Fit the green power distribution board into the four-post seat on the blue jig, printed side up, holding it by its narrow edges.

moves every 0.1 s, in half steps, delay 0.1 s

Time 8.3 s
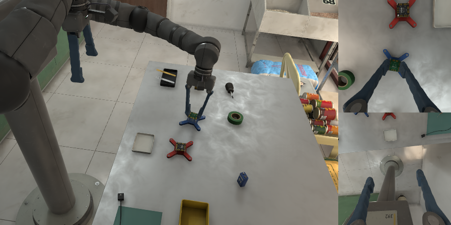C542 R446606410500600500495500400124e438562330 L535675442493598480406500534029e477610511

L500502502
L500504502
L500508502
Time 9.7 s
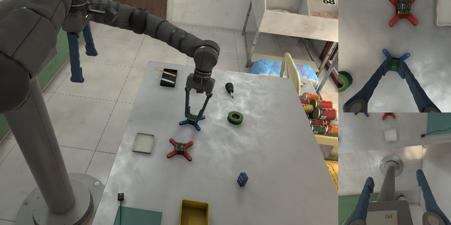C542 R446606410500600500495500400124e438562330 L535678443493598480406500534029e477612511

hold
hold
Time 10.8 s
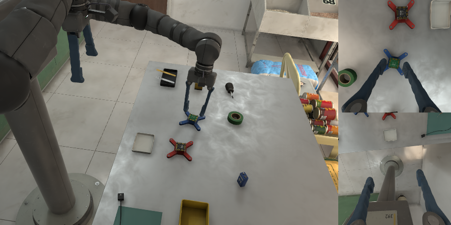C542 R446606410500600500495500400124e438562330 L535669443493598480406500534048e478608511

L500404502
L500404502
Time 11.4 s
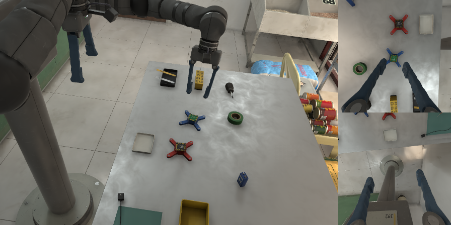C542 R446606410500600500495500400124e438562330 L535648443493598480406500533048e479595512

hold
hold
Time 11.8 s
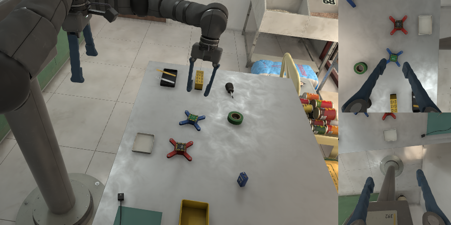C542 R446606410500600500495500400124e438562330 L535647443492598480406499533048e479594512

hold
hold
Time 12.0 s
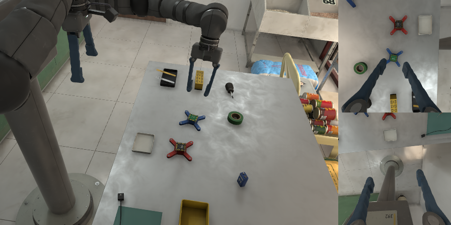C542 R446606410500600500495500400124e438562330 L535647443492598480406499534048e479594512

hold
hold
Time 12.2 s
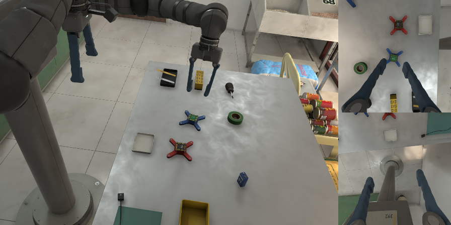C542 R446606410500600500495500400124e438562330 L535647443492598480406499534048e479594512

hold
hold
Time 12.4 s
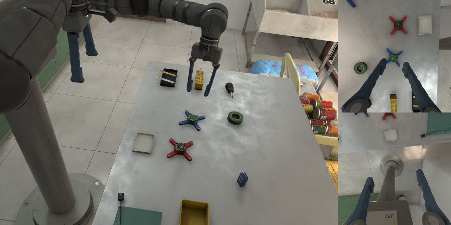C542 R446606410500600500495500400124e438562330 L535647443492598480406499534048e479594512

done
